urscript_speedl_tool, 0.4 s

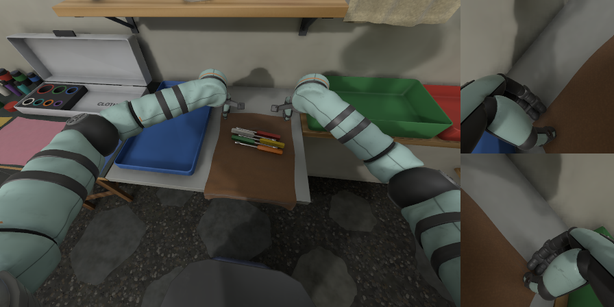R 186 443 443, 0 100 0, 14 0 99, 5, tips 14 33 101, 18 49 103, 4 52 104. L -32 442 473, -1 100 0, -14 0 -99, 20, tips 13 -23 104, 17 -56 105, 3 -56 105. Base. Head 9 41. Camera 455, -3 83 55, 100 4 0

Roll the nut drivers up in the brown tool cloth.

speedl(in_tool([0.001, -0.007, 0.002, 0.00, 0.00, 0.00]), a=5) # right
rq_move(233) # right
set_thumb([-0.004, -0.020, 0.012]) # right
set_index([0.001, 0.008, 0.008]) # right
set_middle([0.000, -0.004, 0.005]) # right
speedl(in_tool([0.000, 0.007, 0.003, 0.00, 0.00, 0.00]), a=5) # left
rq_move(236) # left
set_thumb([0.000, -0.009, 0.000]) # left
set_index([0.000, 0.014, 0.000]) # left
set_middle([0.000, 0.017, 0.000]) # left
set_base([0.000, 0.000, 0.000])
set_head([0.00, 0.00])
